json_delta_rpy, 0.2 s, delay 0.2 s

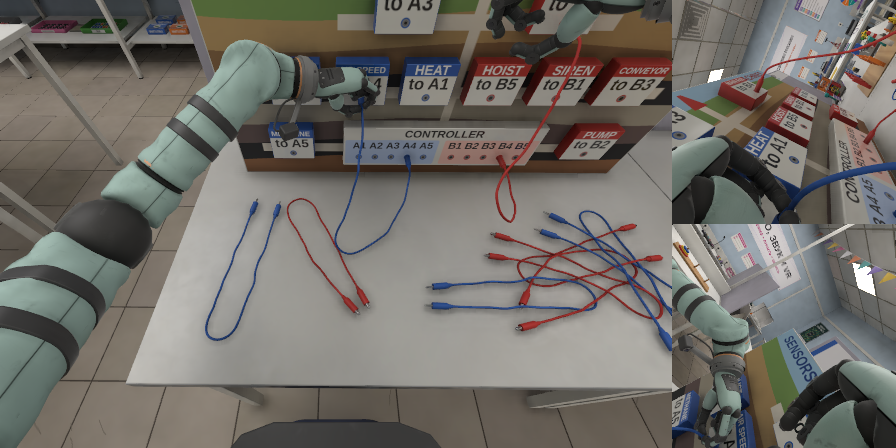R 541 -191 362, 43 35 -83, 30 81 49, 7, tips 14 25 91, 15 53 92, 5 36 62. L 661 -52 210, 37 -46 -80, -10 84 -53, 0, tips 15 -32 90, 16 -45 91, 6 -38 53. Base. Head 0 41. Camera 181 -2 505, 60 0 -80, 0 -100 0

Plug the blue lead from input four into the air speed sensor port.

{"right": {"position": {"x": -1.1, "y": 0.1, "z": 0.6}}, "left": {"position": {"x": -1.1, "y": 0.0, "z": 0.7}, "thumb": {"thumb_x": 0.0, "thumb_y": 1.0, "thumb_z": 0.7}, "index": {"index_x": 0.0, "index_y": -1.6, "index_z": 0.9}}}
